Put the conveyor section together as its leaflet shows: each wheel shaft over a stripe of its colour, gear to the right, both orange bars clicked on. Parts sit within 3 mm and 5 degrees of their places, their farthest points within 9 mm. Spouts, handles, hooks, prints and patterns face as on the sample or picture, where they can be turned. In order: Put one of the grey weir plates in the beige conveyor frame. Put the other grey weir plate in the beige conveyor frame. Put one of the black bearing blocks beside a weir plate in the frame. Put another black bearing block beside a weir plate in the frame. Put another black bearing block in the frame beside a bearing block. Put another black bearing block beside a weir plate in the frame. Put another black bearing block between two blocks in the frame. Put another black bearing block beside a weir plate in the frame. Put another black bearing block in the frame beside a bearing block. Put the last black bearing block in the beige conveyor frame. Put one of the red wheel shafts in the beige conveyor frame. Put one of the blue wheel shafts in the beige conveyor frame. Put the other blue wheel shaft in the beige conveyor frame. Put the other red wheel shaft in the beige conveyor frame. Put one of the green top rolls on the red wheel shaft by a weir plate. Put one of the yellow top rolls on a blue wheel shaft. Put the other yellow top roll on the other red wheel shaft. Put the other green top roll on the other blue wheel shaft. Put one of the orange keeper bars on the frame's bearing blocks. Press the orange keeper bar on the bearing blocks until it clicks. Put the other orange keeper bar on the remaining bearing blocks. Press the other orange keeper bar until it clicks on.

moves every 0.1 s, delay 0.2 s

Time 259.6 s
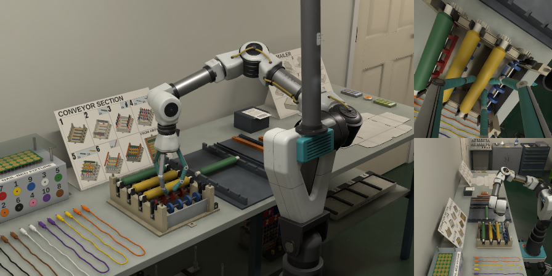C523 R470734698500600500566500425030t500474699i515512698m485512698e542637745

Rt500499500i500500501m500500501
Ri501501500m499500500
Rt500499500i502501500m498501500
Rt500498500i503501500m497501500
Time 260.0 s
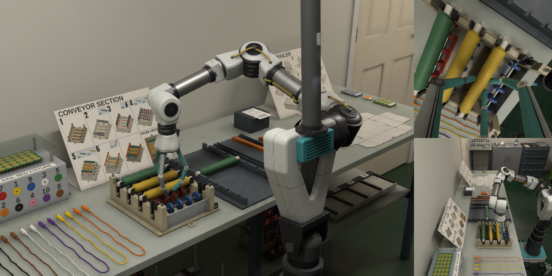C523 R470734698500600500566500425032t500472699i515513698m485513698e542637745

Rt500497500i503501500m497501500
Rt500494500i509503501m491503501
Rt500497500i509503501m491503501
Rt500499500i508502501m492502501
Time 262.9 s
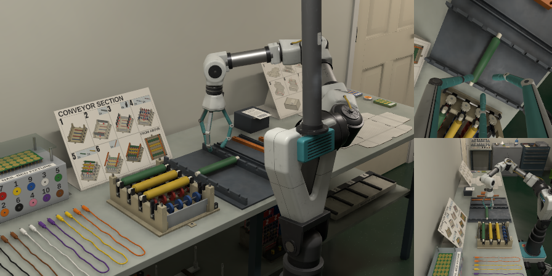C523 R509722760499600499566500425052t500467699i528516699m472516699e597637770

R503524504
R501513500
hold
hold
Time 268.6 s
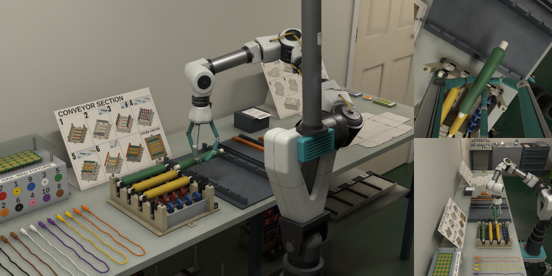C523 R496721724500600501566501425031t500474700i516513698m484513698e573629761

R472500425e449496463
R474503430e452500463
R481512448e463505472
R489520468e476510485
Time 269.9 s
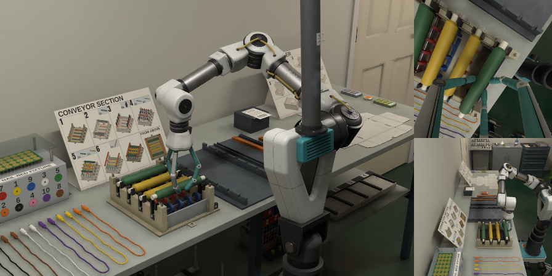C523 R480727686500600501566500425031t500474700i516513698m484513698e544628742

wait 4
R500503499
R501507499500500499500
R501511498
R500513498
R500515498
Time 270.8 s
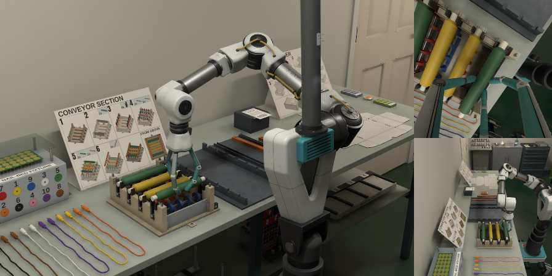C523 R480729686501600500566500425031t500474700i516513698m484513698e544629742

R500514499
R500510499
hold
hold
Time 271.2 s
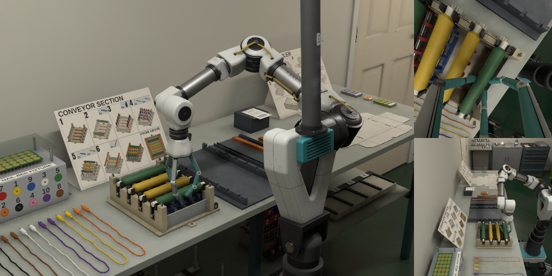C523 R480733686501600500566500425031t500474700i516512698m484513698e542631742

hold
Rt500505499i498497499m502497499
Rt500501500i500500501m500500501
Rt500499500i501500500m499500500
Rt500498500i502501500m498501500
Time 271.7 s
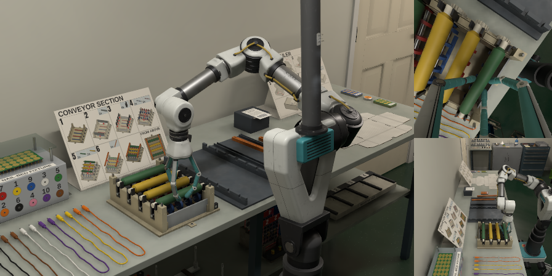C523 R480734686501600500566500425030t500474700i515512698m485513698e542632742

R500500499t500498500i503501500m497501500
Rt500497500i503501500m497501500
Rt500495500i509503501m492503501
Rt500497500i509502501m491502501
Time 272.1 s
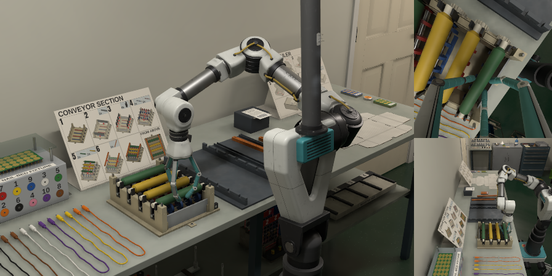C523 R480734686501600500566500425035t500472700i517514698m483514698e542632742

hold
Ri504500500m496500500
Rm498500500
hold
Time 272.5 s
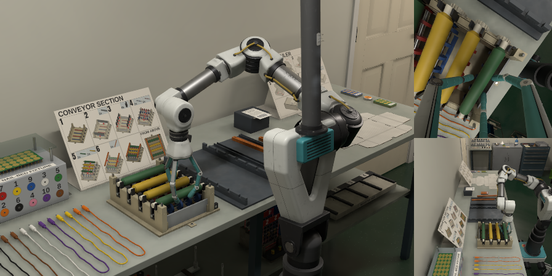C523 R480734686501600500566500425049t500468700i526516699m474516699e542632742

hold
R500487498t500506499i496498500m504498500
R502475500
R509464510500501500500t500505500
R519463523500502500500t500504500i496498500m503498500
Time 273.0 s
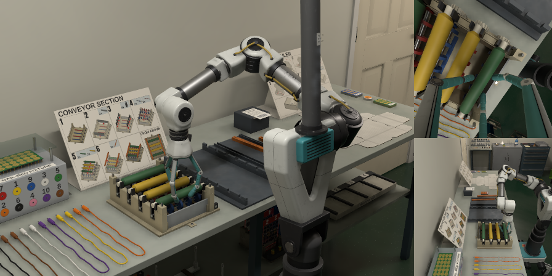C523 R480733686501600500566500425046t500471699i526515699m474515699e542632742

R530473540500504500500t500501500i498499500m501499500
R540484553500505500500t500505499i493496499m507496499
R546493561500506500500t500499500i501500500m499500500
R549497564500506500500t500504499i496497499m504497499e568500537
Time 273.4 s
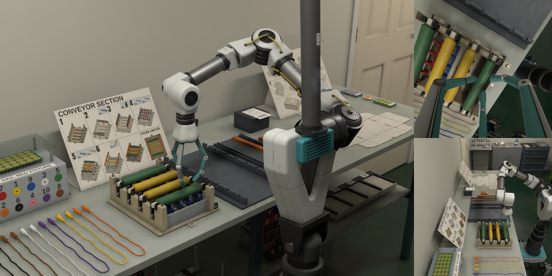C523 R487722695501600500564500423038t500475699i522513699m478513699e551626747

R549499565501506500500t500499501i501501501m499501501e570504534
R549499564501506499500m500500501e571507530
R549499564501506499500e573512527
R549499564500507499500e574514522
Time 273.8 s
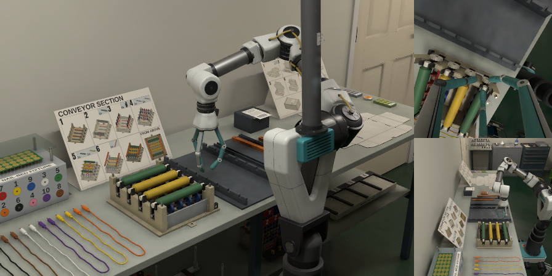C523 R503721716500600500559500419032t500477699i520511699m480511699e573626760

R549499564500507500500e574515516
R549499564501507499500e572517512
R549499564501506499500e571520508
R548499564501506499500e568524505
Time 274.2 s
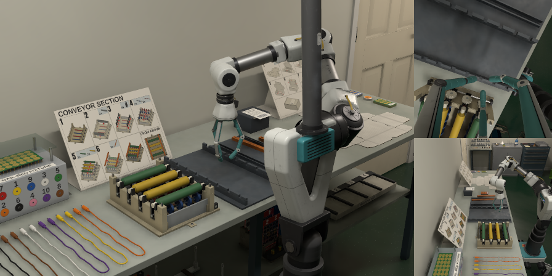C523 R519721738500600500552500415034t500476700i520512700m479512700e598630767

R548499564501506500500e564523500
R549499564500506500500e561524497
R549498565500506500500e556523494
R549499565501506499500e551524493
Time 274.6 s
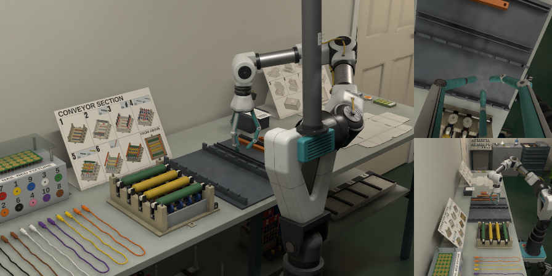C523 R535721759500600500546500411034t500476700i520512700m479512700e620637769

R549499565501507499500e544523492
R549499564501507499500
R549498564501506500500
R549498564501506500500
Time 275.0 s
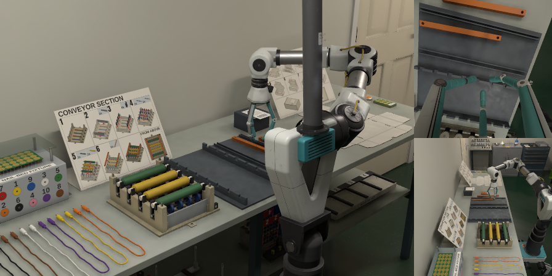C523 R552721781500600500540500408034t500476700i520512700m479512700e638644767

R549499565501506500500
R549499565501507499500
R549499565501507499500
R548501562501506499500
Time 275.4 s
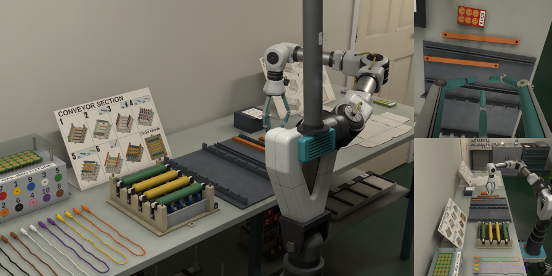C523 R568721802499600500533500406034t500476700i520512700m479512700e648651764

R540512551501505500500
R530525538501504500500
R518533522
R509533511
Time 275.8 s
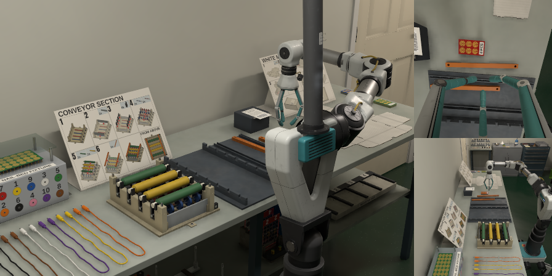C523 R583724822499600499527500404034t500476700i520512700m479512700e651654763

R503523504
R501512500
hold
hold
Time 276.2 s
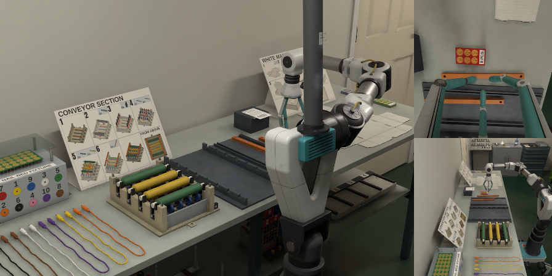C523 R586734826500600500526500403034t500476700i520512700m479512700e651657764

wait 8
R500497498
hold
hold
hold
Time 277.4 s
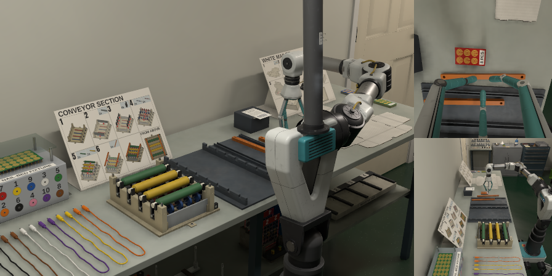C523 R586734826500600500525500403034t500476700i520512700m479512700e651658764

hold
R499508499
R499518499
R499526499
R500529498500500499500
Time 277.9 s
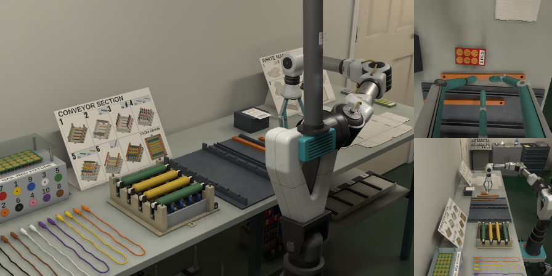C523 R586735826500600500525500403034t500476700i520512700m479512700e651658764

R500529498
R500529498
R500527499
R500523498
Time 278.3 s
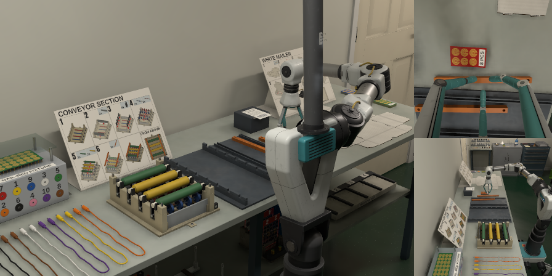C523 R586744826501600500525500403034t500476700i520512700m479512700e650660764

R500515498
hold
hold
hold
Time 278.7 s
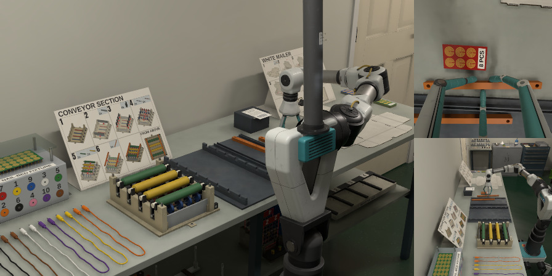C523 R586752826501600500525500403034t500476700i520512700m479512700e649662765

Rt500503500i498498500m502499500
Rt500509500i493495500m507496500
Rt500502499i497498499m503498499
Rt500504499i495497499m505497499
Rt500504499i495498499m506497499
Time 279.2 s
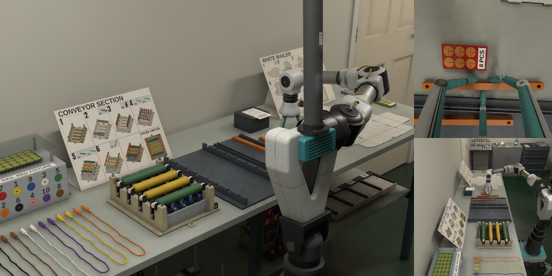C523 R586753826500600500526500403028t500480700i518510700m481511699e649662765

Rm506497499
Ri496498499
hold
hold
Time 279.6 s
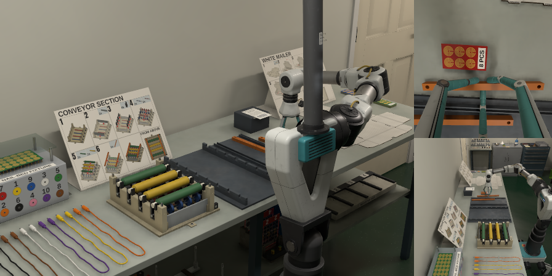C523 R586753826500600500526500403022t500483699i515508699m483510699e649662765

Ri497500499
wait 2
R500487499
R500472499
R499452498
R498438497
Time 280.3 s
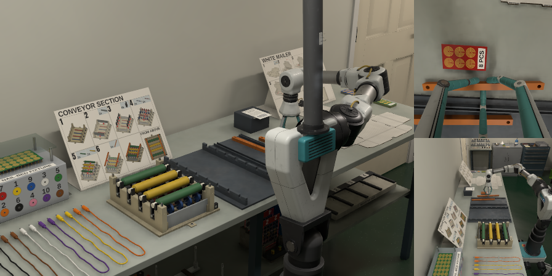C523 R586752826501600500525500403022t500483699i514508699m484510699e650662765

R492430491
R484430482
R469448467500501500500i496501499m505496498
R456470453e489486503
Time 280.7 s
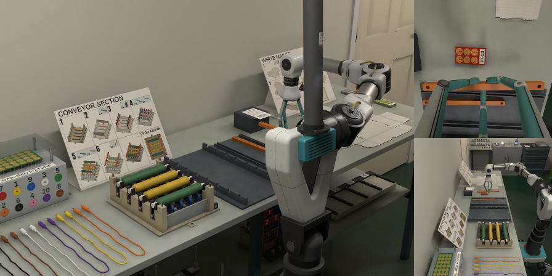C523 R585733825500600500525500403022t500483699i515508699m484510699e651659764

R447487444
R444495440i497498499
R443498439499501500500
R442499438499501500500
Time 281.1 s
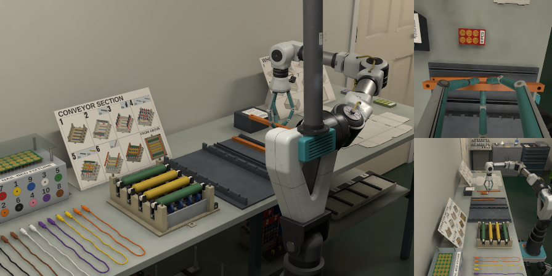C523 R571723811500600501525501403022t500483699i514508699m483510699e648654765

R442499438e467486510
R442499438e460484510
R443499438500501500500e457483509
R443499439e453487509
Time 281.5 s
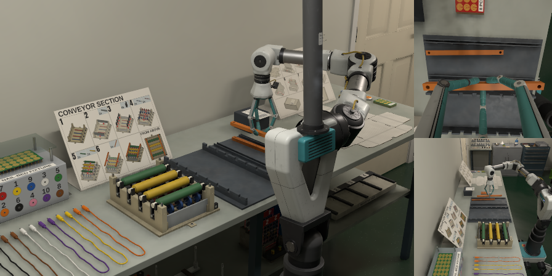C523 R551723792501600501524500403021t500484699i514506699m483509699e638650768

R442499439499501501500i498502500e449487507
R442500439499501501500e445487505
R442499438e441487502
R442499438500501501500e438488499
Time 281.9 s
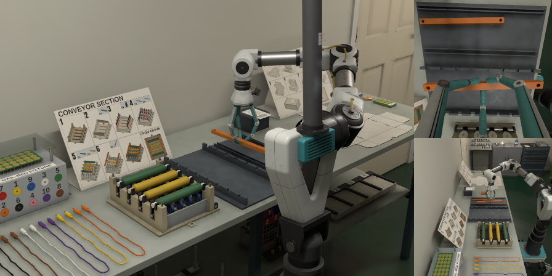C523 R532723773501600501523500403020t500484699i514506699m483509699e622644771

R443499438e435489495
R443499439e433490491
R443499439499501500500e432491487
R443499438
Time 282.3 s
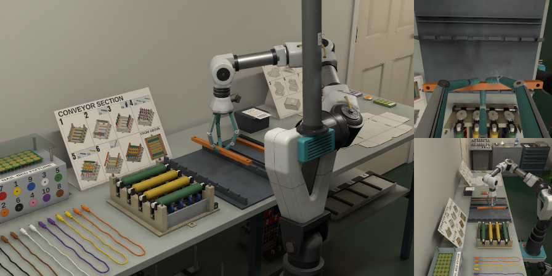C523 R513723754501600501522501402020t500484699i514507699m483509699e601639771

R443500439500501501500
R446500442500501501500i497502500
R455501452
R467503464
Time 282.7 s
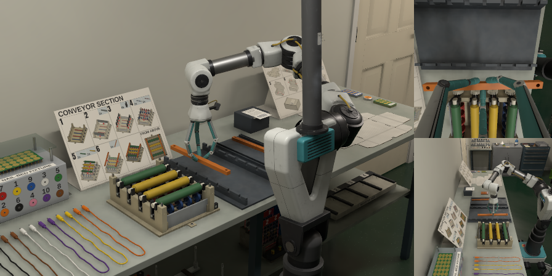C523 R494723734501600500521500402020t500484699i514507699m483509699e578636766

R481503478
hold
hold
hold
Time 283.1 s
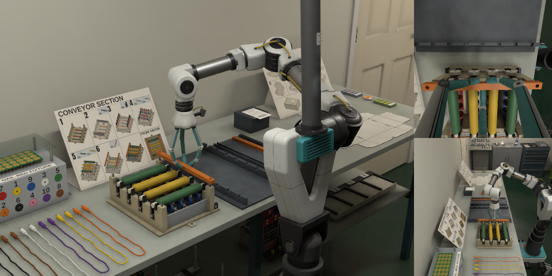C523 R483724723501600500520500402020t500484699i513507699m483510699e563636760

hold
hold
hold
hold
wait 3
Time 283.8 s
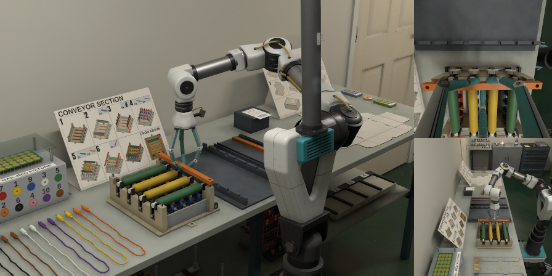C523 R483724723500600500520500402020t500484699i513507699m483510699e562636760

R500500499
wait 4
R500498498500501499500
R501497498
R501497498500501498500
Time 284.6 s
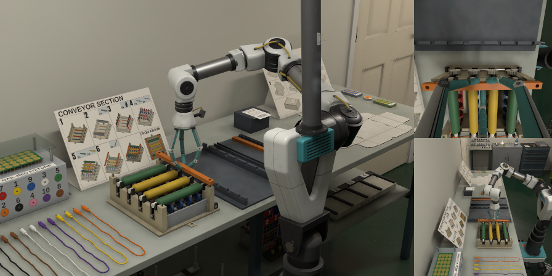C523 R483725723500600500520500402020t500484699i513507699m483510699e562637760

hold
R500500499
R500503499500500500500
R500505499t500501500i497501499m506498499
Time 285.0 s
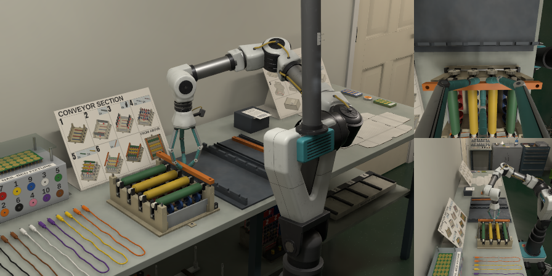C523 R483724723502600500519500402020t500484699i513507699m483510699e562636760

R500506498
R500506498
R500506498m506497498
hold
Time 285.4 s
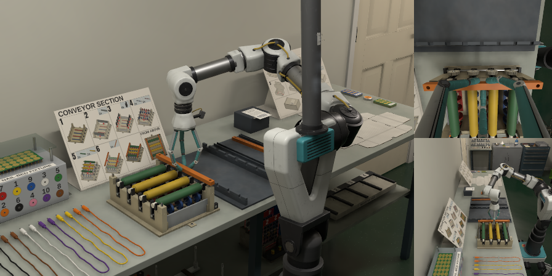C523 R483726723502600500519499402020t500484699i513507699m483510700e561637760

hold
hold
hold
hold
R500500498t500500499i499501500m503499499
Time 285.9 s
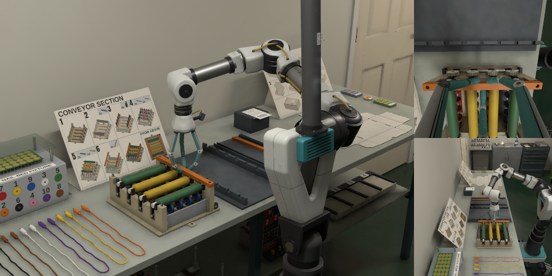C523 R483727723502600500519499402020t500484699i513507699m483510700e561638760

Rt500501500i500501500m500500501
Rt500499500i501501500m499501500
Rt500498500i502501500m499501500
Rt500497500i502502500m498501499
R500499499t500497500i503502500m498502500
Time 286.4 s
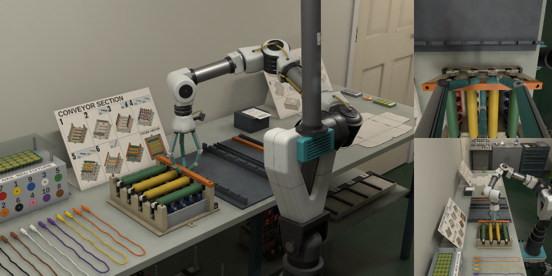C523 R483728723502600500519499402022t500484699i513507699m482510700e561638760

Rt500494500i505504500m496502500
Ri505504500m499501500
Ri504503501
hold
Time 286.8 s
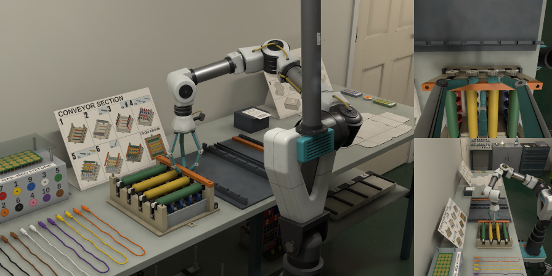C523 R483728723502600500519499402029t500479699i517509699m479512700e561638760

hold
hold
R500493498
R500487498t500502501i497498500m503498500
R499487497500500501500t500504501i495497500m505497500
